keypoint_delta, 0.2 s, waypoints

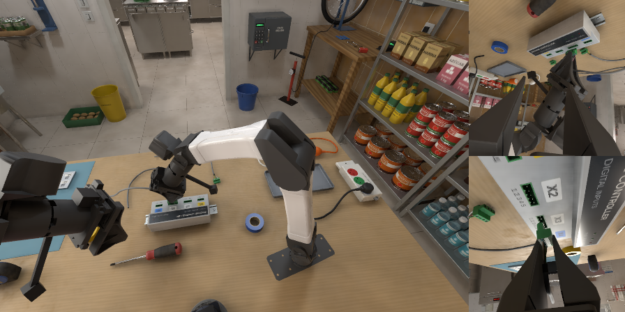R -202 580 388, -57 81 -9, 17 1 -99, 14. L -256 432 207, 42 76 50, -76 -1 65, 50. Camera 648, 0 70 71, 100 0 0

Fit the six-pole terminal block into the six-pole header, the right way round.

R500509501500500490497500509 L501500500500501501500501501
